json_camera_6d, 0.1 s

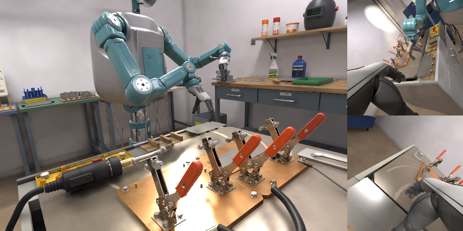R 134 -2 996, 0 95 32, 60 26 -76, 96, tips 15 -12 123, 21 106 124, 4 106 126. L 293 -219 1264, 3 100 7, 17 -8 98, 96, tips 15 12 123, 21 -106 124, 4 -106 125. Base. Camera 1119, -6 -97 -24
{"right": {"position": [0.134, -0.002, 0.996], "rotation": [0.800, -0.189, 0.569, 0.599, 0.256, -0.758], "gripper": 0.096, "thumb": [0.015, -0.012, 0.123], "index": [0.021, 0.106, 0.124], "middle": [0.004, 0.106, 0.126]}, "left": {"position": [0.293, -0.219, 1.264], "rotation": [-0.984, 0.019, 0.176, 0.174, -0.076, 0.982], "gripper": 0.096, "thumb": [0.015, 0.012, 0.123], "index": [0.021, -0.106, 0.124], "middle": [0.004, -0.106, 0.125]}, "base": [0.000, 0.000, 0.000]}

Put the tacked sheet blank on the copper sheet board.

{"right": {"position": [0.142, -0.009, 1.033], "rotation": [0.800, -0.190, 0.569, 0.599, 0.294, -0.745], "gripper": 0.096, "thumb": [0.015, -0.013, 0.123], "index": [0.021, 0.106, 0.125], "middle": [0.004, 0.107, 0.125]}, "left": {"position": [0.293, -0.219, 1.264], "rotation": [-0.984, 0.018, 0.176, 0.174, -0.075, 0.982], "gripper": 0.096, "thumb": [0.015, 0.012, 0.123], "index": [0.021, -0.106, 0.124], "middle": [0.004, -0.106, 0.125]}, "base": [0.000, 0.000, 0.000]}
